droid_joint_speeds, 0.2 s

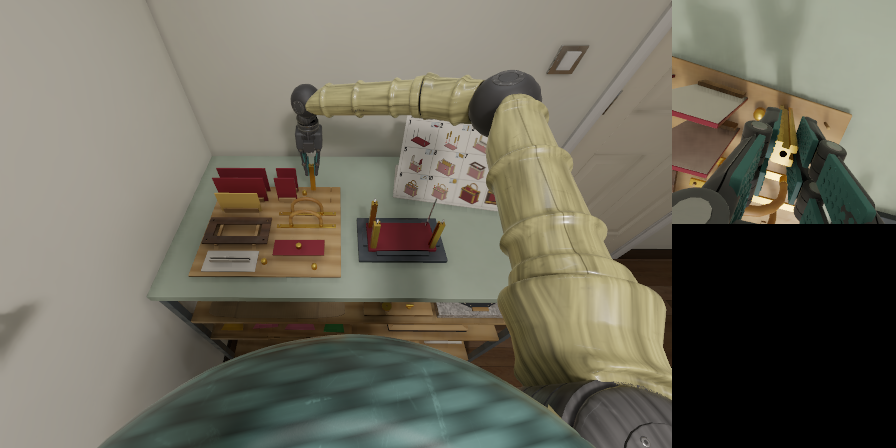R joints 96 24 71 78 99 75 -119, 872 -59 122, 0 1 -100, -16 -99 -1, 17. Torso joints 707. Base. Head -10 51. Camera 126 -14 730, 62 -11 -78, -17 -99 0

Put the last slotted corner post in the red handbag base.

[0.18, 0.08, 0.04, 0.10, 0.10, 0.13, 0.20, 1.00, 0.000, 0.000, 0.000, 0.00, 0.00, 0.00]
